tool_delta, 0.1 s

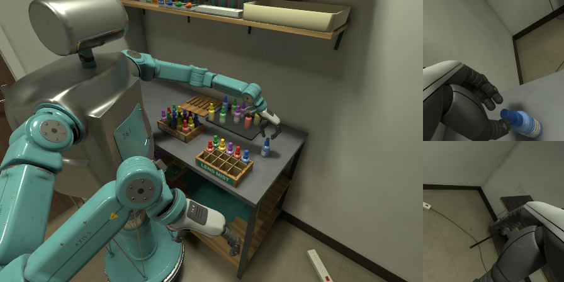R -7 465 236, 0 100 0, 99 0 -14, 96, tips 15 -12 123, 21 106 124, 4 106 125. L 275 623 830, 0 100 0, -97 0 23, 24, tips 15 -28 124, 23 -67 125, 6 -67 125. Base. Camera 752, 1 62 78, 100 -1 0

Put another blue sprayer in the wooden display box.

R500500500 L500500515500500500503t500503501i501499500m500499500 B500500500
